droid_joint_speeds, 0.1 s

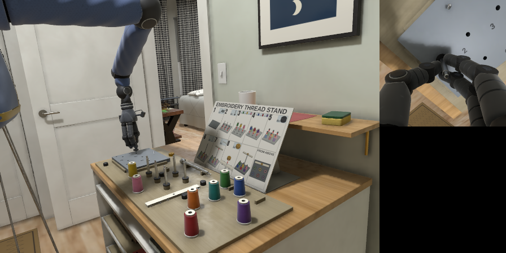R joints 93 -5 -117 97 -70 0 -42, 605 176 78, 2 -13 -99, -60 -79 9, 0, tips 0 -11 175, 15 10 178, -15 3 175. Torso joints 820. Camera 344 -1099 422, 40 89 -21, 90 -42 -8

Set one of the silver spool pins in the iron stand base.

[-0.03, -0.01, -0.02, -0.03, 0.02, -0.02, -0.02, 1.00, 0.000, 0.000, 0.000, 0.000, 0.000, 0.000, 0.000, 0.000, 0.000, 0.000]
